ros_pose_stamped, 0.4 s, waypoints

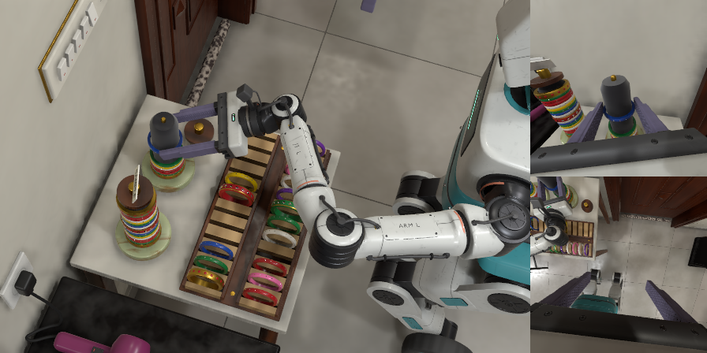R 408 -109 397, 0 0 -100, 0 -100 0, 128. L 714 229 143, 87 36 -34, 38 -93 0, 70. Base. Camera 337 941 1531, 10 -45 -89, -94 -33 6
right_pose: {position: {x: 0.4082, y: -0.1087, z: 0.3972}, orientation: {x: -1.000, y: 0.000, z: -0.001, w: 0.000}}
right_gripper: {position: 0.1280}
left_pose: {position: {x: 0.7145, y: 0.2293, z: 0.1430}, orientation: {x: -0.804, y: -0.156, z: -0.563, w: 0.112}}
left_gripper: {position: 0.0700}
base: {forward: 0.0000, left: 0.0000, turn_left: 0.000}

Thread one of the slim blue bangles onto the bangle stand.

right_pose: {position: {x: 0.4081, y: -0.1087, z: 0.3973}, orientation: {x: -1.000, y: 0.000, z: 0.000, w: 0.000}}
left_pose: {position: {x: 0.7145, y: 0.2292, z: 0.1016}, orientation: {x: -0.805, y: -0.156, z: -0.562, w: 0.111}}
left_gripper: {position: 0.0609}
base: {forward: -0.0002, left: 0.0000, turn_left: 0.000}
